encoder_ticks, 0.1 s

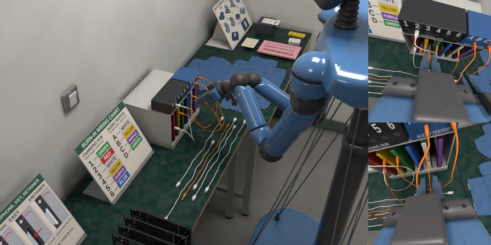R joints -7 -5 126 -6 -71 7, 543 -177 181, 77 0 -64, 0 -100 -1, 17. L joints -39 16 113 -29 -87 29, 564 -39 251, 77 0 -64, 0 -100 0, 8. Torso joints 677. Base. Camera -48 1467 1395, 33 -71 -62, -91 -41 -1
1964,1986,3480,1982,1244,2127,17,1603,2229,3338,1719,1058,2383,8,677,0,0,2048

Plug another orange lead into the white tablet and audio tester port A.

1988,1907,3539,1978,1263,2133,17,1600,2231,3334,1716,1059,2386,0,677,0,0,2048
